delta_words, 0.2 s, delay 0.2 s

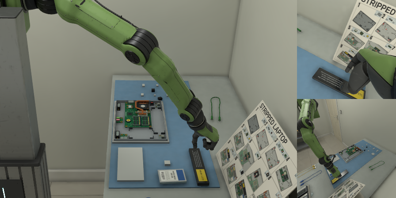R 233 871 1179, -18 96 20, 98 16 8, 19, tips 15 23 124, 15 71 125, 6 44 74, -10 40 66. Base. Camera 978, 2 49 87, 100 -4 0

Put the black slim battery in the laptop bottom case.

R down 13 near 1 tipnear 1 ccw 2 tipright 3 open 1t500500500i499499500m500500500r500500500 B500500500
